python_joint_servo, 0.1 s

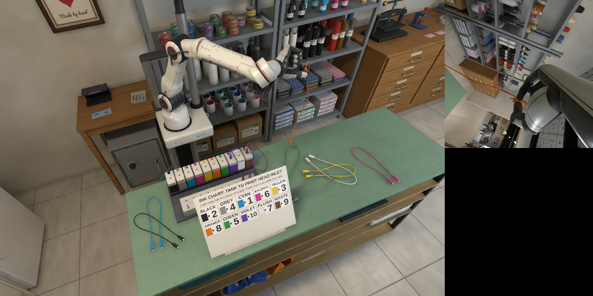R joints -31 20 74 43 103 155, 465 552 1396, 18 93 -31, -98 19 -1, 0, tips 26 53 154, 27 80 157, 9 64 89, -15 61 79, -31 60 72. Torso joints 584. Base. Camera 1250 -91 1960, -66 20 -73, 36 93 -7
arm.servo_j([-0.539, 0.347, 1.299, 0.758, 1.800, 2.711])
arm.gripper.move(0.000)
arm.move_thumb(0.026, 0.053, 0.154)
arm.move_index(0.027, 0.080, 0.157)
arm.move_middle(0.009, 0.064, 0.089)
arm.move_ring(-0.015, 0.061, 0.079)
arm.move_little(-0.031, 0.060, 0.072)
torso.move(0.584)
base.move(0.000, 0.000, 0.000)

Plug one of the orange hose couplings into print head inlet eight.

arm.move_thumb(0.028, 0.075, 0.141)
arm.move_index(0.030, 0.060, 0.145)
arm.move_middle(0.009, 0.064, 0.088)
arm.move_little(-0.031, 0.059, 0.072)
